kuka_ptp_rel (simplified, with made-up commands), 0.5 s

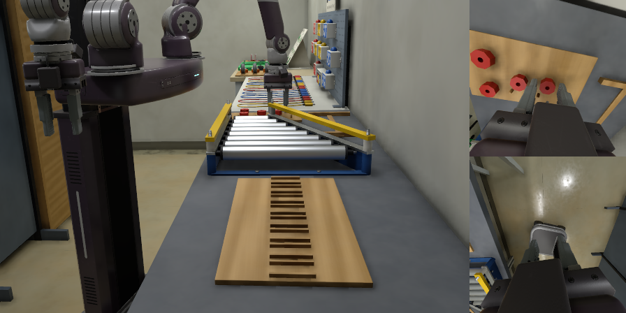R joints 81 -2 36 121 0 25 -14, 102 -444 147, 0 0 -100, -92 -40 0, 40. L joints 42 24 42 99 1 15 62, 304 406 33, 0 -1 -100, 97 26 0, 42. Torso joints 707. Base. Camera 674 -1123 325, -32 91 -28, 95 32 -3

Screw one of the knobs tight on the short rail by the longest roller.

L: PTP_REL {A1 0.19, A2 0.00, A3 0.27, A4 0.07, A5 0.32, A6 -0.76, A7 -0.51}
L: GRIP(2.2)
